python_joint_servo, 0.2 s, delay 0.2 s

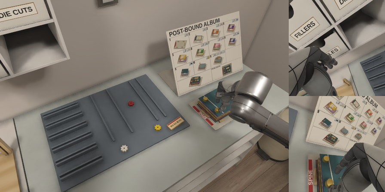R joints -6 28 -15 132 -8 -100 64, 439 -384 875, 0 1 -100, 72 -70 0, 16, tips 15 28 134, 16 73 136, 7 47 75, -11 45 65. L joints 64 64 -48 117 58 -85 63, 673 251 1166, 0 0 -100, -100 0 0, 104, tips 9 10 133, 25 -112 135, 7 -113 135, -11 -113 131. Torso joints 787. Base. Camera 253 168 1473, 51 -44 -74, -65 -76 0
right.servo_j([-0.110, 0.496, -0.260, 2.301, -0.131, -1.752, 1.110])
right.gripper.move(0.016)
right.move_thumb(0.015, 0.028, 0.134)
right.move_index(0.016, 0.073, 0.136)
right.move_middle(0.007, 0.047, 0.075)
right.move_ring(-0.011, 0.045, 0.065)
left.servo_j([1.123, 1.115, -0.840, 2.044, 1.021, -1.491, 1.098])
left.gripper.move(0.104)
left.move_thumb(0.009, 0.010, 0.133)
left.move_index(0.025, -0.112, 0.135)
left.move_middle(0.007, -0.113, 0.135)
left.move_ring(-0.011, -0.113, 0.131)
torso.move(0.787)
base.move(0.000, 0.000, 0.000)

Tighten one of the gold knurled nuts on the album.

right.servo_j([-0.103, 0.497, -0.257, 2.312, -0.126, -1.770, 1.105])
right.move_thumb(0.014, 0.028, 0.134)
right.move_middle(0.007, 0.047, 0.080)
right.move_ring(-0.011, 0.043, 0.071)
